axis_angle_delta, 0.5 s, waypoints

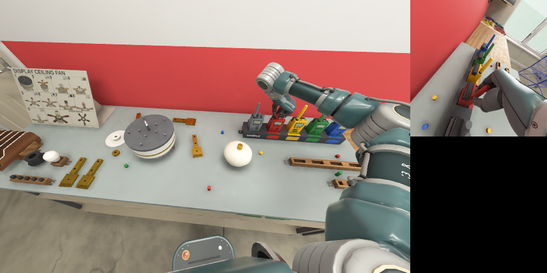R 560 -428 954, 16 -6 -99, -35 -94 0, 1, tips 14 36 124, 16 59 125, 6 45 62, -10 42 56, -22 42 51. Base. Head -9 50. Camera 129 -17 1379, 63 -10 -77, -16 -99 0

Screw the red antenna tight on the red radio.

position: -0.1 0.1 -0.1; rotation: 0.01 0.03 -1.00 18.2; gripper: 0.0; thumb: 0.3 1.6 -0.6; index: 0.2 -1.4 -0.5; middle: 0.0 0.0 0.0; ring: 0.0 0.0 0.0; little: 0.0 0.0 0.0
base: 0.0 0.0 0.0
